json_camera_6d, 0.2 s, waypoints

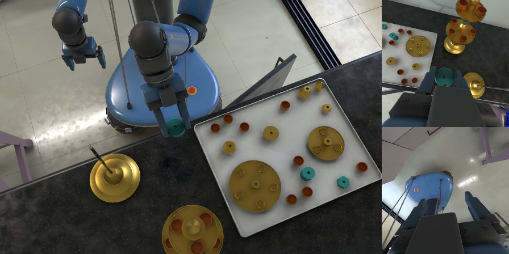R -346 -210 1225, 0 37 93, -100 7 -3, 94. L -37 -1 884, 25 83 49, -92 36 -14, 47. Base. Camera 1062, 0 -37 -93
{"right": {"position": [-0.346, -0.210, 1.225], "rotation": [0.075, 0.928, -0.366, -0.997, 0.069, -0.030], "gripper": 0.094}, "left": {"position": [-0.037, -0.001, 0.884], "rotation": [0.299, 0.420, -0.857, -0.921, 0.361, -0.145], "gripper": 0.047}, "base": [0.000, 0.000, 0.000]}

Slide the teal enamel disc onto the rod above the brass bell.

{"right": {"position": [-0.346, -0.210, 1.225], "rotation": [0.075, 0.928, -0.366, -0.997, 0.069, -0.029], "gripper": 0.094}, "left": {"position": [-0.077, 0.006, 0.852], "rotation": [0.298, 0.419, -0.858, -0.923, 0.357, -0.146], "gripper": 0.037}, "base": [0.000, 0.000, 0.000]}
